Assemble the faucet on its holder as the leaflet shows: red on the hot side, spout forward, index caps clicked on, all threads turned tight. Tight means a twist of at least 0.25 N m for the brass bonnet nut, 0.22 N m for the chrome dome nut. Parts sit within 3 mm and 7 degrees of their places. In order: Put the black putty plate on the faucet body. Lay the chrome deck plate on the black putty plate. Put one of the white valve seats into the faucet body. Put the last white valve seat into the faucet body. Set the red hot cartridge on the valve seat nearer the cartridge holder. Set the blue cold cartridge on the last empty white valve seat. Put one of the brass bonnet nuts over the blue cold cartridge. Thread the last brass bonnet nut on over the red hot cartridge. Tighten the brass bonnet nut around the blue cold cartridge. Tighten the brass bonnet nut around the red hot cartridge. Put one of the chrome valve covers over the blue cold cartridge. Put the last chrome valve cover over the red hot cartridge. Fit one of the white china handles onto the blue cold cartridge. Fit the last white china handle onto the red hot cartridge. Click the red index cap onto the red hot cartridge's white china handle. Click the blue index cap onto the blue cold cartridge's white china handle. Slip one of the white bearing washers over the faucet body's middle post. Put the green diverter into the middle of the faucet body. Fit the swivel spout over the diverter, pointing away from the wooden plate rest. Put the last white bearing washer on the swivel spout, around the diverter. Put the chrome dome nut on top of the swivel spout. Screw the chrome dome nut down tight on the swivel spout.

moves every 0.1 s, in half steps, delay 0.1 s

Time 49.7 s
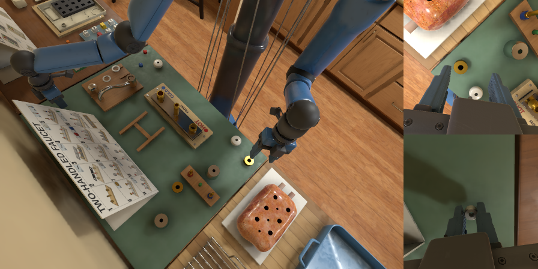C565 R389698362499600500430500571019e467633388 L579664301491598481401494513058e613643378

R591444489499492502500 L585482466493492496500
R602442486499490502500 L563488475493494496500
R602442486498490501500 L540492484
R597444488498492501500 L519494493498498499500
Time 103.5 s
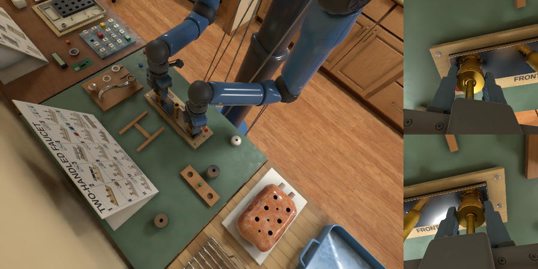C565 R483692377500600500450500586040e524643446 L518691341501600500484500599039e595642359

R500502500500616500500 L499502502500616500500
R500502500500618500500 L499502502500616500500
R500502500500618500500 L499502502500616500500
R500502500500616500500 L499502502500618500500
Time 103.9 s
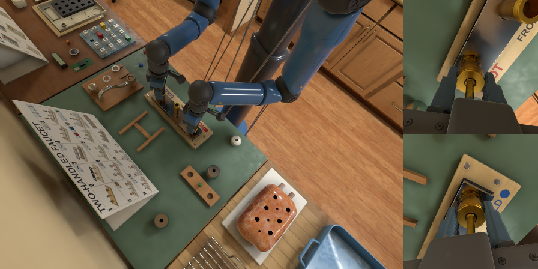C565 R483692377500600500536500593040e524643446 L519691341500600499566500575039e596642359

R500502500500616500500 L499502502500616500500
R500502500500616500500 L500502500500616500500
R500502500500616500500 L500502500500618500500
R500502500500616500500 L500502500500616500500
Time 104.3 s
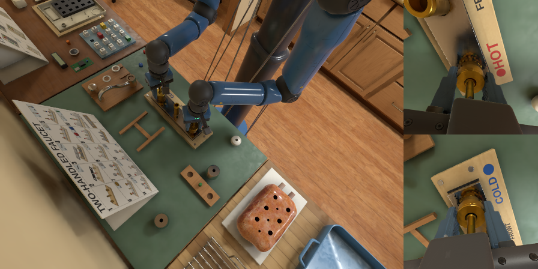C565 R483692377500600500595500532040e524643445 L519691341500600499600500497039e596642359

R500502500500608500500 L500502500500616500500
R500502500500568500500 L500502500500616500500
R500502500500524500500 L500502500500608500500
R500502500500504500500 L500502500500568500500
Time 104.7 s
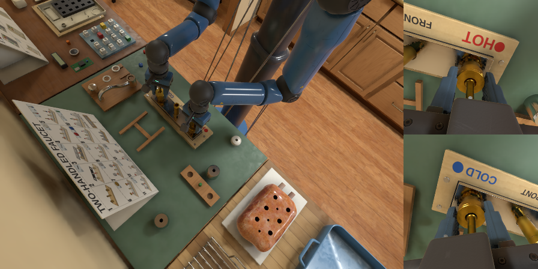C565 R483692377500600500595500470040e524643445 L519692341499600500562500422039e596642360

hold
L500502500500504500500
hold
R500502500500498500510 L500502500500500500510
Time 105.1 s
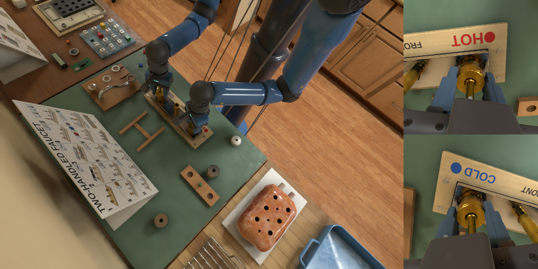C565 R483692377500600500595500469040e524643445 L519692341499600500545500411039e596642360

R500502500500498500508 L500502500500500500508
hold
hold
hold
R500498500
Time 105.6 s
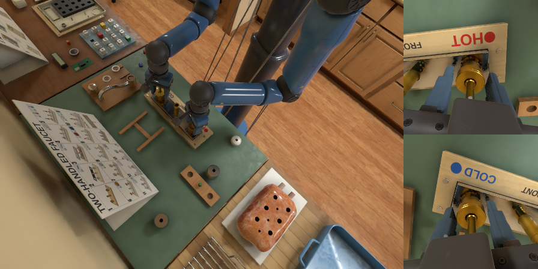C565 R483692377500600500595500470048e524643445 L519692341499600500545500411047e596642360

R500498500500492500500 L499500502500492500500
R500498500500454500500 L499500502500454500500
R500500500500414500500 L500498500500412500500
R500500500500394500500 L500498500502394501500
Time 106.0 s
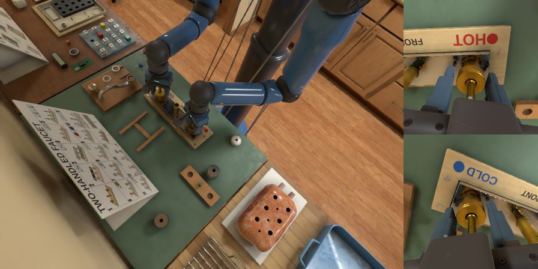C565 R483692377500600500600500493048e524643445 L519692341499600500566500425047e596642360

R500500500500390500500 L500500500502392501500
R500500500500390500500 L500500500500390500500
R500500500500392500500 L500500500500392500500
R502498501500392500500 L500500500500392500500
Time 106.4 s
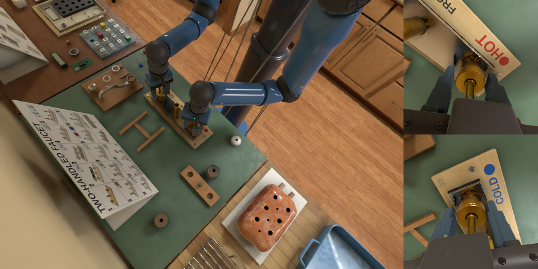C565 R483692377500600500572500569048e524643446 L519692341499600500600501497047e596642360

R502498501500390500500 L500500500502390501500
R500500500500390500500 L500498500502390501500
R500500500500392500500 L500498500500392500500
R500500500500392500500 L500500500501392498500
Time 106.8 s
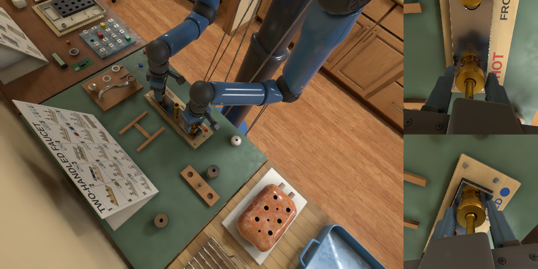C565 R483692377500600500497500600048e524643446 L519692341499600500569501572047e596642360

R500500500500390500500 L500500500502390501500
R499500502500390500500 L500500500502390501500
R500500500502390501500 L500498500500392500500
R500498500502392501500 L500498500500392500500
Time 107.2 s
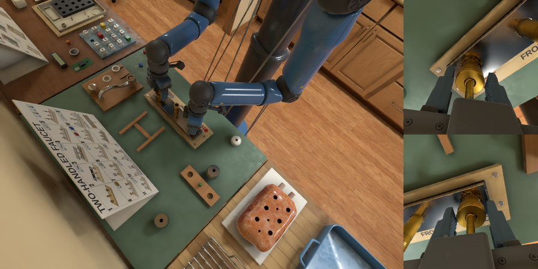C565 R483692378500600499424500565048e524643446 L519692341500600500493500600047e596642360

R500498500500392500500 L500500500500390500500
R500500500500390500500 L500500500502390501500
R500500500500390500500 L500500500502392501500
R500500500500392500500 L500500500500392500500
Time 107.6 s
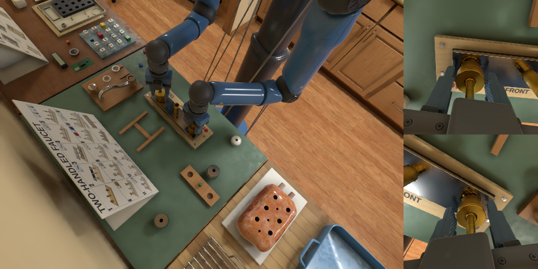C565 R483692377500600500401500488048e524643446 L519692341500600500422500562047e596642360

R500498500500392500500 L500498500500392500500
R500498500500392500500 L500498500500392500500
R500500500500390500500 L500500500500390500500
R500500500500390500500 L500500500500390500500
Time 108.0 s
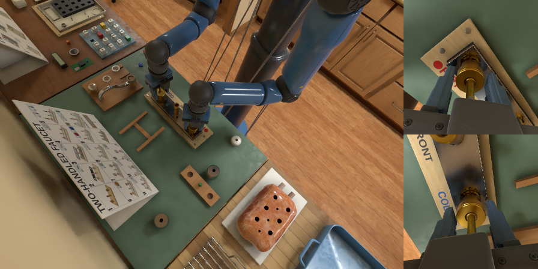C565 R483692377500600500442500419048e524643446 L519691341500600500401500485047e596642359

R500500500500390500500 L500500500502390501500
R500498500500392500500 L500498500502392501500
R500498500500392500500 L500498500500392500500
R500500500500390500500 L500500500500390500500
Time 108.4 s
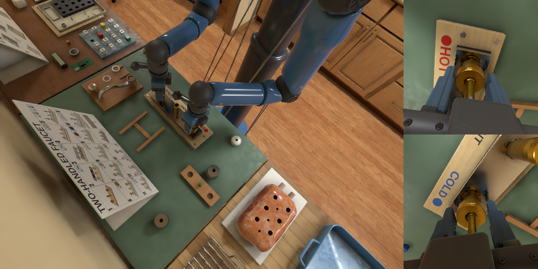C565 R483692377500600500521500402048e524643445 L519691341500600500445500417047e596642360

R500500500500398500481 L500500500500398500481
R500500500500436500500 L500500500500436500500
hold
hold
